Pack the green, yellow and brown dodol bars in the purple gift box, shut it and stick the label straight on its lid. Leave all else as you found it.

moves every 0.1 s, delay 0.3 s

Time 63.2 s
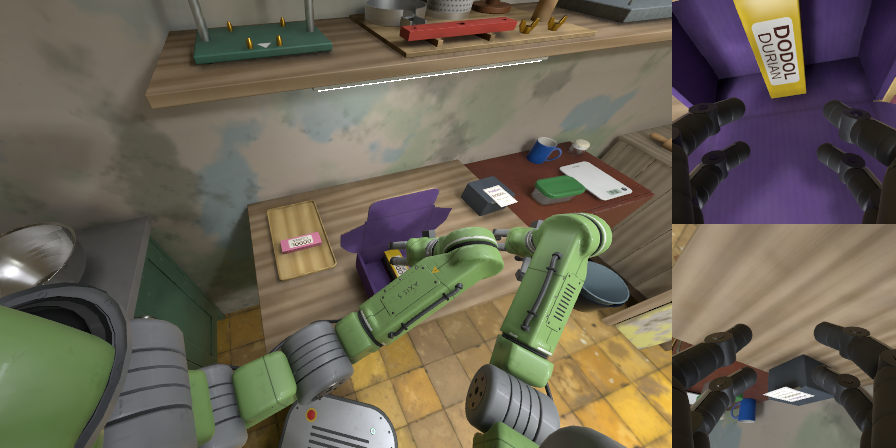C550 R616641348522585548409500541043t518470647i518529647m482529647r482470647e565620258 L546637343487582556401490491055t519535646i518464647m482466647r482534647e491615274

L499497499e501499500
Le500500501
L499500499500500500500
hold
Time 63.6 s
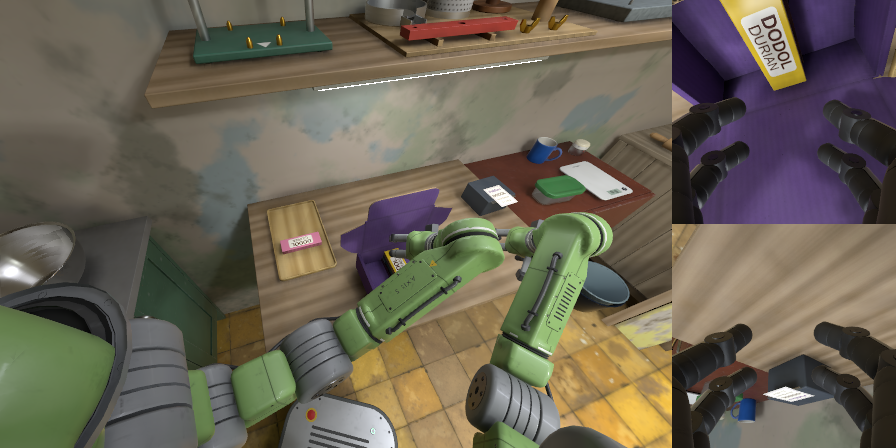C550 R616641347522585548409500541043t518470647i518529647m482529647r482470647e565620258 L546634343490583555401486503054t519535646i518465647m482465647r482535647e490614274

B499495502
B497486506
B494476511
B492468514
B490460517
B489453520
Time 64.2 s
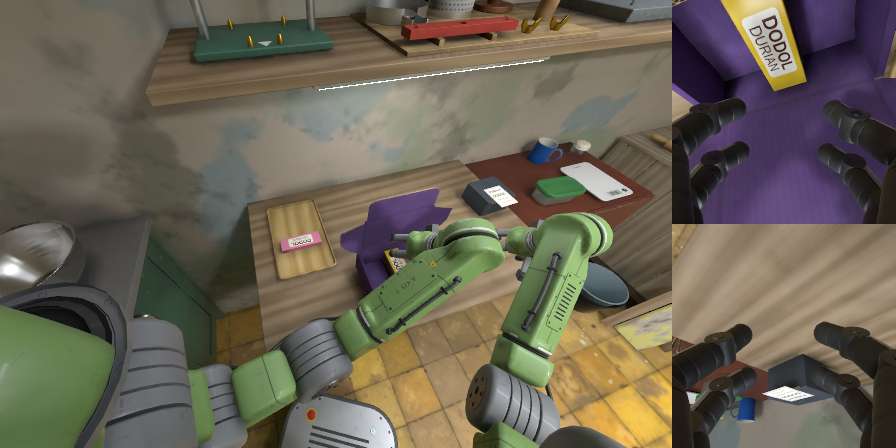C550 R617641347522585548409500541043t518470647i518529647m482529647r482470647e566620257 L546634342490583555401486503054t519535646i518465647m482465647r482535647e492614273

B488448523
B487444525
B486442526
B486442526
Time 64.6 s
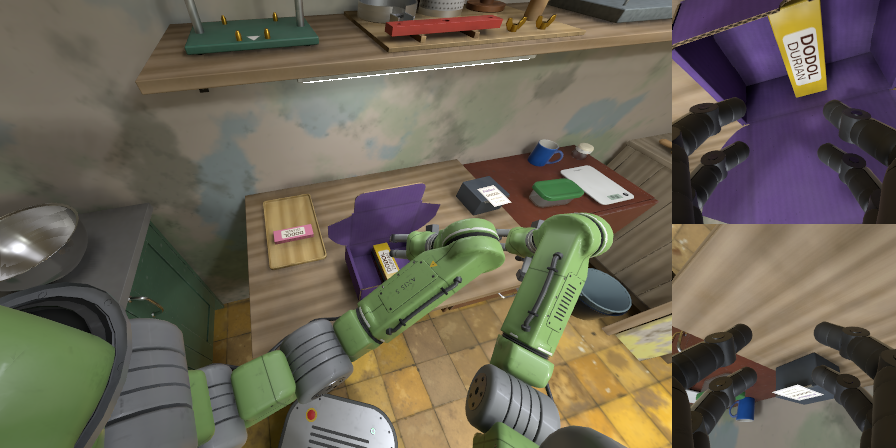C550 R616641347522585548409500541043t518470647i518529647m482529647r482470647e565620258 L546634342490583555401486503054t519535646i518465647m482465647r482535647e491614274

B487444525
B488447523
B489451521
B490458518
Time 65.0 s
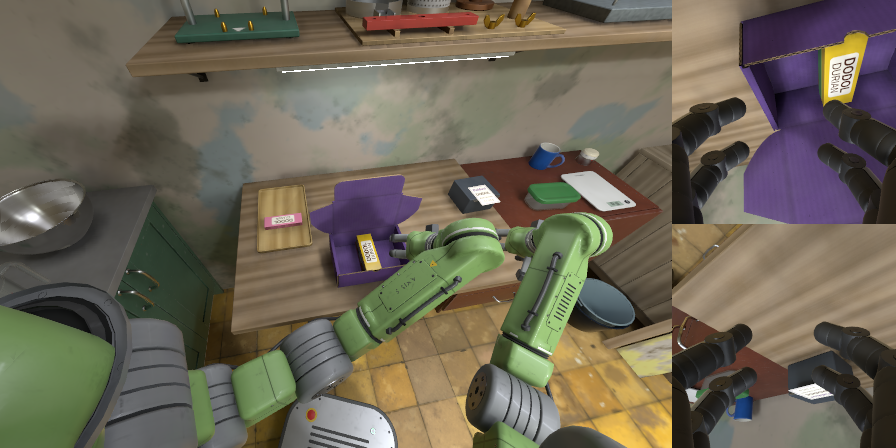C550 R616641348522585548409500541043t518470647i518529647m482529647r482470647e565620258 L546634343490583555401486503054t519535646i518465647m482465647r482535647e490614274

B492465516
B494474512
B496484507
B498493503
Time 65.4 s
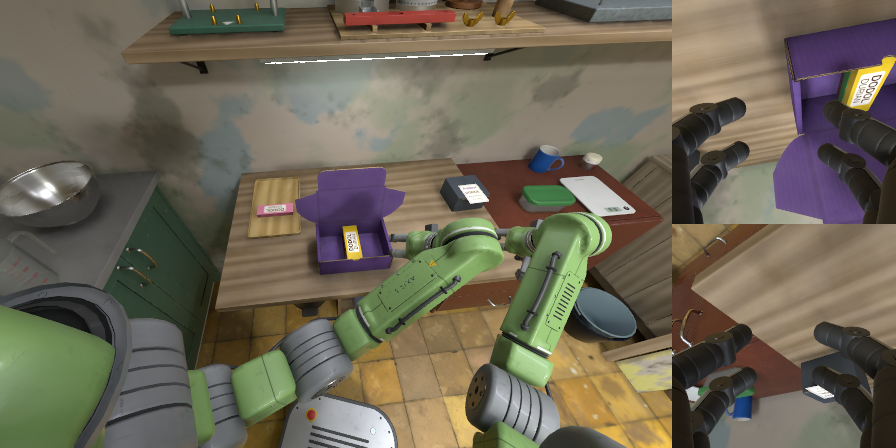C550 R615641348521585548409500541043t518470647i518529647m482529647r482470647e564620258 L545634343489583555401485503054t519535646i518465647m482465647r482535647e489614275

hold
hold
hold
hold
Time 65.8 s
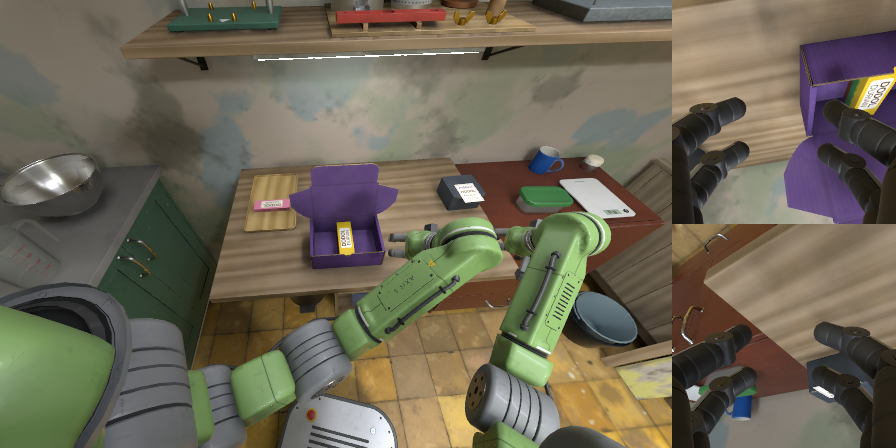C550 R615641348521585548409500541043t518470647i518529647m482529647r482470647e563620258 L545634343489583555401485503054t519535646i518465647m482465647r482535647e489614275

hold
R491496502500495499500 L488495504499504502500t500495500i500505500m500505500r500495500
R479492507499490497500 L473490510498508503500
R468488512498486495500 L459487516498512505500t500499500i500502500m500502500r500498500
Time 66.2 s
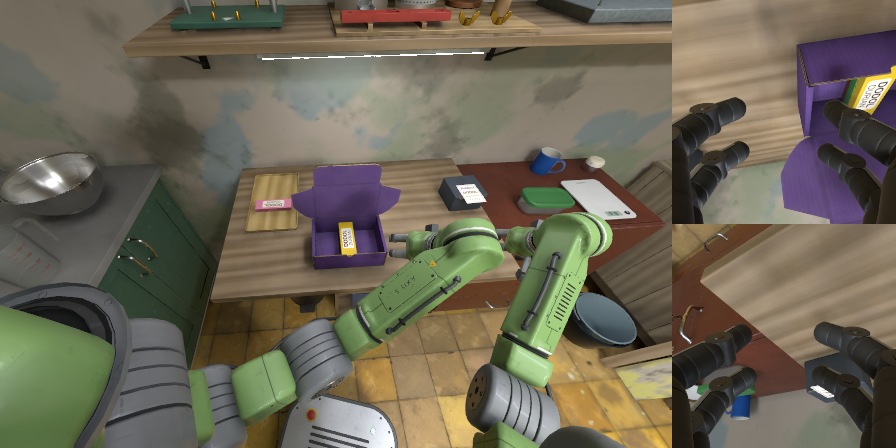C550 R616641347522585548409500541043t518470647i518529647m482529647r482470647e565620257 L546634342490583555401486503054t519535646i518465647m482465647r482535647e491614274

R463486514498484494500 L453484519498514506500t500494499i500509498m500509498r500491498
R462485514498483494500 L451483520497515506500t500498499i500504499m500503499r500497499
R464486514498482494500 L453483520497515507500t500493499i500509498m500509498r500491498
R465486514498482494500 L453483519497515507500t500502501i500497501m500497501r500503501
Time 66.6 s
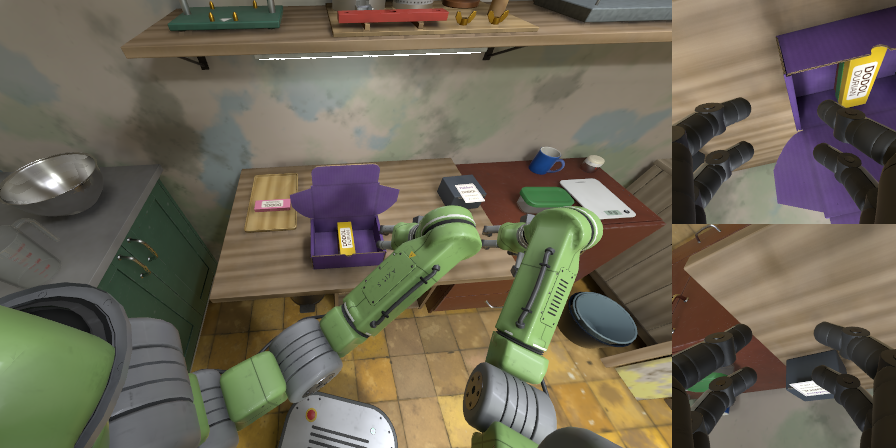C550 R608638351519585550404504529043t518470647i518529647m482529647r482470647e563619259 L536631347492583555403481514047t519531647i518469647m482469647r482531647e484615275

R464486514498482494500 L453482519497515507500
R463486514499482495500 L452482520497515507500
R462485514499482495500 L452483520497515507500
R462485514498482494500 L452483520498515507500e487493516
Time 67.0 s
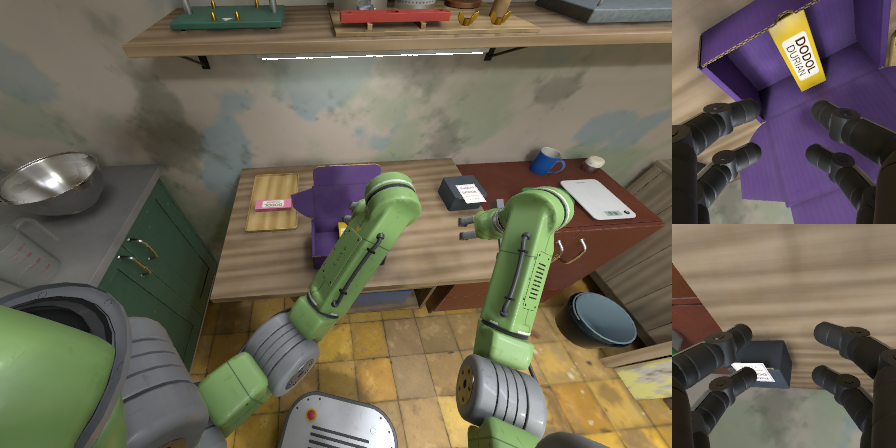C550 R593632357514585551401514503043t518470647i518529647m482529647r482470647e561617262 L516624356497585552411474537036t519527646i518475645m482475645r482525645e476616277

R463486515498482494500 L453483521498515507500e487491518
R464487514498482495500 L456486524498514506500
R464486514498482495500 L462490528498511505500
R464486514498482494500 L476498530499507504500
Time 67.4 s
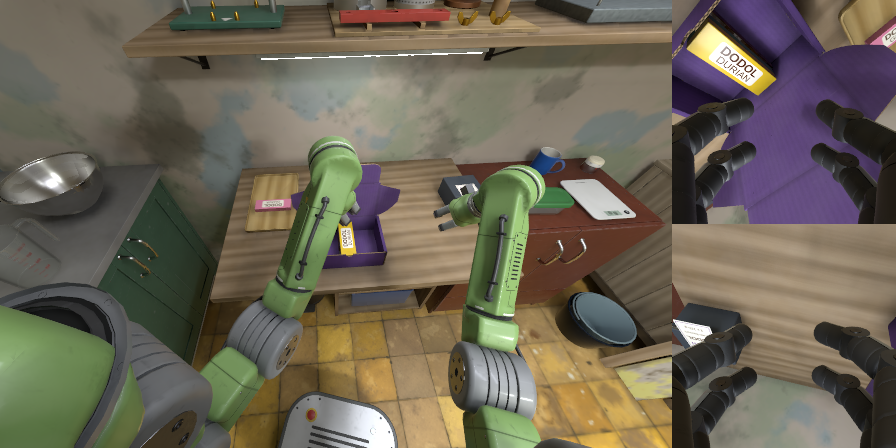C550 R576626364507585552406523476043t518470647i518529647m482529647r482470647e557613267 L496616365500587548425468558044t519530647i518470647m482471646r482530646e469613283

R464486514498482494500 L490504528
R464486514498482495500 L498504517
R464486514499482495500
R464485514499482494500
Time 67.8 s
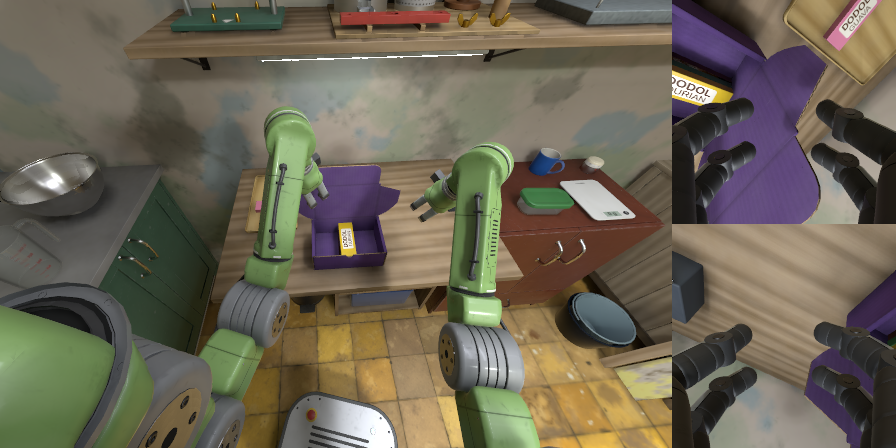C550 R561621370501587550418529451043t518470647i518529647m482529647r482470647e554609274 L480613376501589545438465571044t519530647i518470647m482471646r482530647e464609293

R466486514499483494500
R474493519499487496500
R484501521499493498500
R493502514500497500500
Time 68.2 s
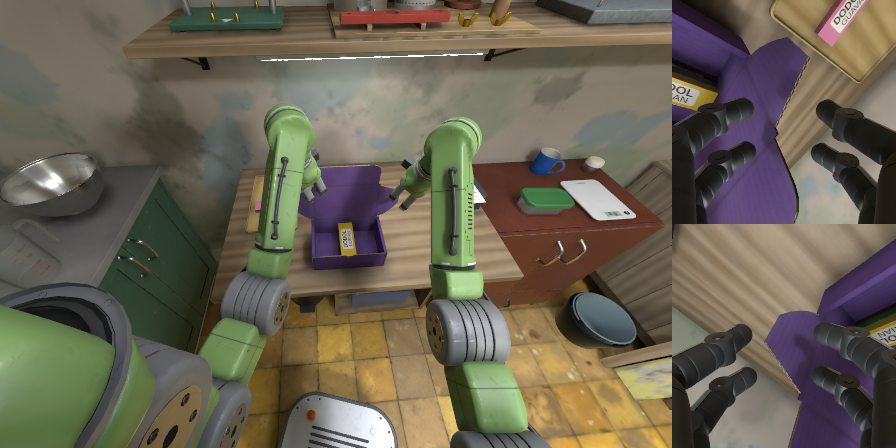C550 R545616377496588547437534430043t518470647i518529647m482529647r482470647e549602282 L479615381501589546439464571044t519530647i518470647m482471646r482530647e464609295

hold
hold
hold
hold
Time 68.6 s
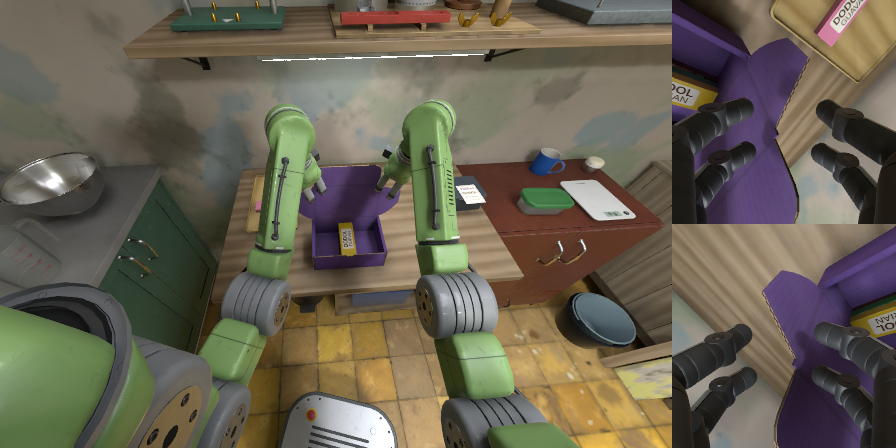C550 R537615385493590544449535422043t518470647i518529647m482529647r482470647e546597290 L480615381501589546439464570044t519530647i518470647m482471646r482530647e465609295

hold
R500501500
R501501500
L501499498
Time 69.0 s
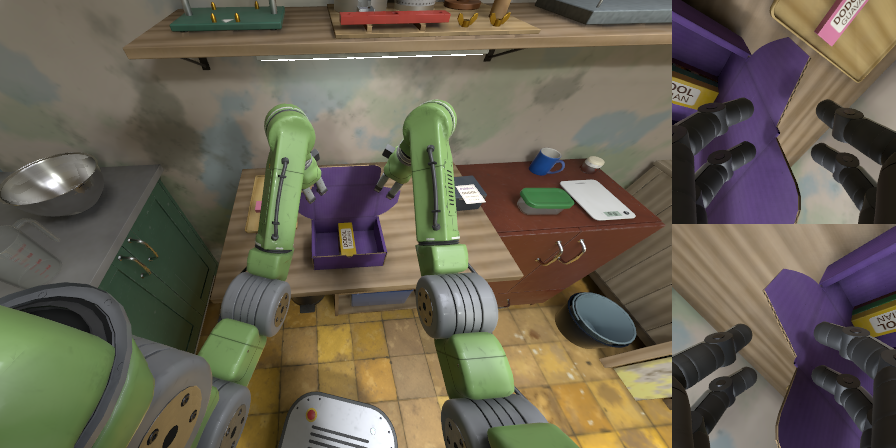C550 R537614385493589545448535422043t518470647i518529647m482529647r482470647e546598290 L480614381501589546439464570044t519530647i518470647m482471646r482530647e464609295

hold
hold
hold
R497511503 L498512502500499500500
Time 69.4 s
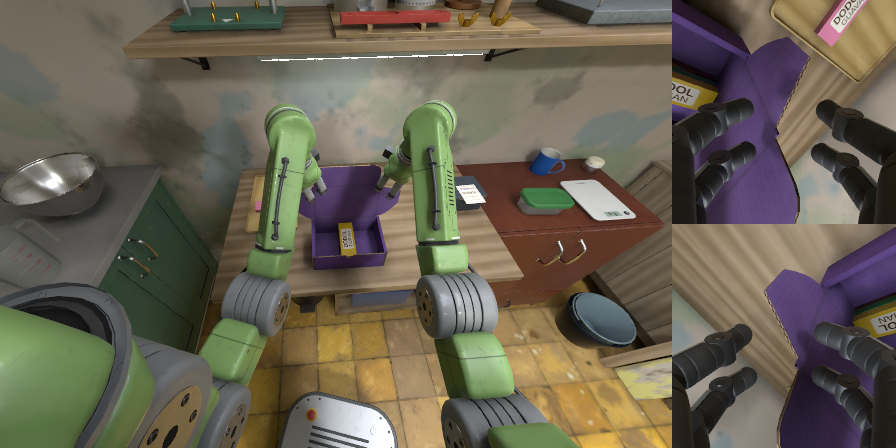C550 R537615385493589545448535422043t518470647i518529647m482529647r482470647e546598290 L480615381501589546439464570044t519530647i518470647m482471646r482530647e464609295

R494522506 L498524505
R495527505500502501500 L498528505500497499500
R497524501500505502500e500515498 L499524502500494497500
R499514498500508504500e500511498 L501513498500491495500e499506495
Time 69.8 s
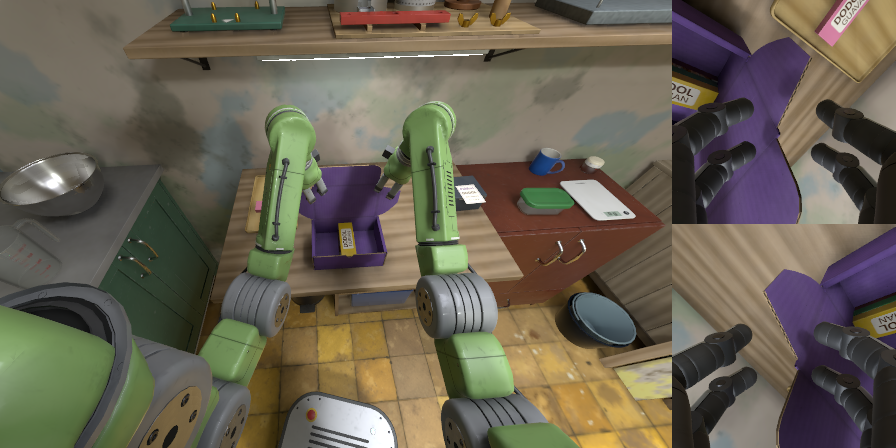C550 R536617386493589545448535422043t518470647i518529647m482529647r482470647e546599290 L479616381501589546438464570044t519530647i518470647m482471646r482530647e464610295

R500503496500511506500e500506499 L502503496500489495500
R500497495500513506500e500501499 L501498495501487495500
R500499495499513506500e499499498 L501499495501487494500e501502498
R500498496500514506500e500498500 L501499495501486493500e501500497
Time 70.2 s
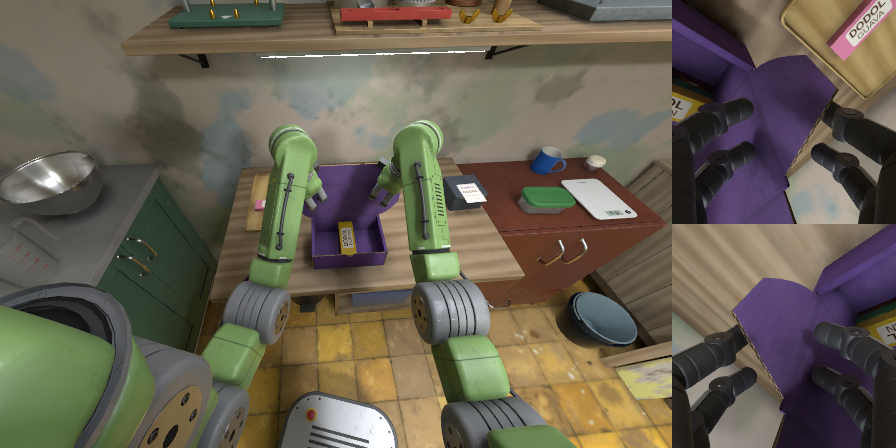C550 R535626387493589545442533425043t518470647i518529647m482529647r482470647e545603289 L479626382501589545431468565044t519530647i518470647m482471646r482530647e464615293

R499499496500515507500e499501496 L502499495501485493500t500499499e500500498
R498500494501516507500 L502500495501484493500t500498499
R498500493501516507500m500497499 L503500494502484493500
R498499494502516508500m500497499 L504500494503484493500t500497500
